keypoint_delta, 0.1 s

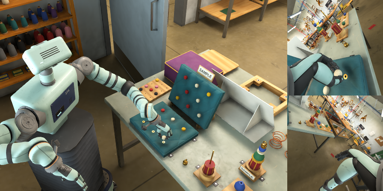R -271 943 533, 0 100 0, 92 0 -40, 81, tips 13 -10 103, 18 89 104, 3 90 105. L 101 1183 947, 0 100 0, -97 0 23, 18, tips 13 -24 104, 18 -54 105, 4 -55 105. Base. Camera 1255, -1 68 74, 100 1 0

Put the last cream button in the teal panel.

R500500500 L501506500514499496485499503t500494498i500504499m500502499 B500500500
